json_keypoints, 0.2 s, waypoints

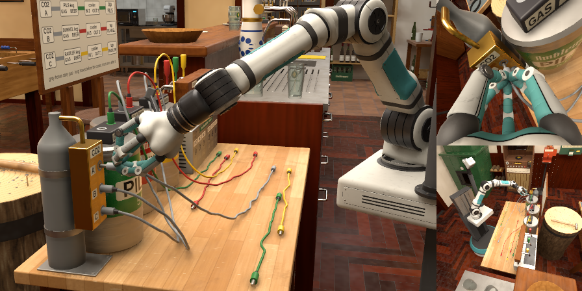R 450 662 235, 73 31 -61, -57 -22 -80, 10, tips 0 -12 143, 9 -3 142, 10 8 144, -10 8 144, -9 -4 142. Base. Camera -282 1355 547, 56 -79 -27, -82 -58 0
{"arm": {"points": [362.1, 624.5, 307.4, 458.4, 665.0, 246.5, 441.7, 658.6, 223.0], "thumb": [0.0, -12.0, 142.7], "index": [8.5, -3.3, 142.4], "middle": [10.1, 8.5, 144.3], "ring": [-10.2, 8.4, 144.3], "little": [-8.9, -3.6, 142.4]}, "base": [0.0, 0.0, 0.000]}

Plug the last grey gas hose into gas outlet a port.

{"arm": {"points": [365.1, 625.4, 307.3, 458.6, 664.8, 242.5, 447.3, 660.4, 226.6], "thumb": [0.0, -5.4, 138.9], "index": [-2.7, 1.3, 134.3], "middle": [-2.5, -3.4, 133.7], "ring": [2.6, -3.0, 133.9], "little": [4.1, 1.4, 134.3]}, "base": [-0.2, -0.1, 0.000]}
